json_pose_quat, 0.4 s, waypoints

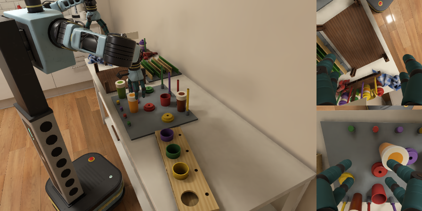R 297 -316 156, 0 -1 -100, 38 92 -1, 59, tips 19 -38 131, 19 38 131, -19 38 131, -19 -37 131. L 443 199 347, 4 3 -100, -62 78 0, 112, tips 19 66 131, 19 -66 131, -19 -66 131, -19 66 131. Base. Camera -314 -1065 707, 59 59 -55, 68 -73 -5
{"right": {"position": [0.297, -0.316, 0.156], "rotation": [0.000, -0.194, -0.981, 0.003], "gripper": 0.059, "thumb": [0.019, -0.038, 0.131], "index": [0.019, 0.038, 0.131], "middle": [-0.019, 0.038, 0.131], "ring": [-0.019, -0.037, 0.131]}, "left": {"position": [0.443, 0.199, 0.347], "rotation": [0.023, -0.329, 0.944, 0.009], "gripper": 0.112, "thumb": [0.019, 0.066, 0.131], "index": [0.019, -0.066, 0.131], "middle": [-0.019, -0.066, 0.131], "ring": [-0.019, 0.066, 0.131]}, "base": [0.000, 0.000, 0.000]}

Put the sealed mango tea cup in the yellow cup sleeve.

{"right": {"position": [0.308, -0.258, 0.143], "rotation": [0.000, -0.194, -0.981, -0.001], "gripper": 0.060, "ring": [-0.019, -0.038, 0.131]}, "left": {"position": [0.444, 0.199, 0.347], "rotation": [0.022, -0.329, 0.944, 0.008]}}
